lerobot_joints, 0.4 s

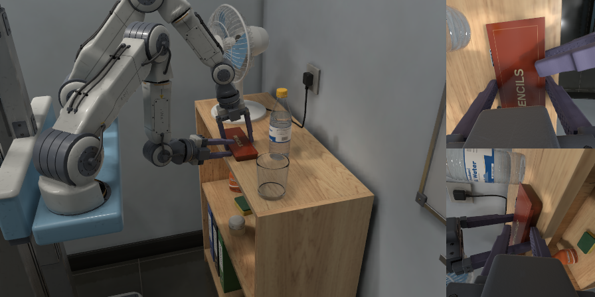R joints -49 55 134 27 -82 94, 681 112 908, 90 35 -26, -25 -9 -96, 29. L joints -5 33 113 -3 22 -81, 724 152 901, 19 0 -98, -98 -2 -19, 72. Torso joints 706. Camera 421 -947 1497, 20 86 -48, 97 -24 -3
{"right_j1.pos": -49.1, "right_j2.pos": 55.1, "right_j3.pos": 133.6, "right_j4.pos": 27.1, "right_j5.pos": -82.4, "right_j6.pos": 94.2, "right_grip.pos": 37, "left_j1.pos": -4.9, "left_j2.pos": 33.1, "left_j3.pos": 113.5, "left_j4.pos": -3.2, "left_j5.pos": 22.4, "left_j6.pos": -81.2, "left_grip.pos": 90, "t1.pos": 706.1}

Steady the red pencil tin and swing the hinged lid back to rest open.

{"right_j1.pos": -48.6, "right_j2.pos": 52.2, "right_j3.pos": 134.3, "right_j4.pos": 26.9, "right_j5.pos": -80.7, "right_j6.pos": 93.1, "right_grip.pos": 36, "left_j1.pos": -5.0, "left_j2.pos": 34.8, "left_j3.pos": 115.3, "left_j4.pos": -4.7, "left_j5.pos": 17.4, "left_j6.pos": -79.8, "left_grip.pos": 77, "t1.pos": 704.8}
